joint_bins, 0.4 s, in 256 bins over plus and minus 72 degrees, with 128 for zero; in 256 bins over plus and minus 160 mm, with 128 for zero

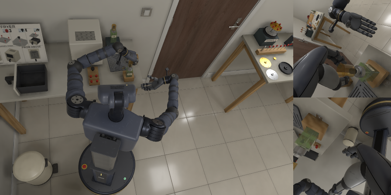R joints 47 22 -31 53 106 -105 91, 540 -101 990, -35 90 28, -20 22 -95, 96, tips 15 -12 123, 21 106 124, 4 106 125, -13 107 122, -28 104 102. L joints 72 29 -63 86 79 -67 -34, 615 49 1058, 26 5 -96, -18 98 0, 27, tips 14 -25 124, 24 -69 125, 6 -67 125, -10 -43 56, -22 -42 51. Torso joints 751. Base. Camera -372 -77 2351, 49 -4 -87, 24 -95 18

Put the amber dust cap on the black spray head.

128 128 128 128 128 128 128 255 128 128 128 128 128 128 128 128 128 128 128 128 128 128 128 125 127 127 127 126 131 127 34 128 128 128 128 128 128 128 128 128 128 128 128 128 128 128 128 128 128 128
